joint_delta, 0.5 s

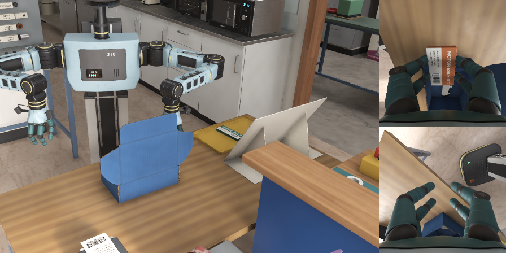R joints 84 63 -82 118 -91 93 74, 420 -236 160, 0 0 -100, -94 34 0, 28, tips 19 -22 131, 19 22 131, -19 22 131, -19 -22 131. L joints 83 62 -87 112 -94 89 74, 442 249 129, 0 0 -100, 91 41 0, 44, tips 19 28 130, 19 -32 131, -19 -31 131, -19 29 131. Torso joints 667. Base. Camera 1788 33 890, -87 19 -45, 19 98 3

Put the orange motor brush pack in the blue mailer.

R500501500502501500501501t500500500i500500500m500500500r500500500 L451287475303446445499485t500479494i500533488m500533488r500468489 B500500500
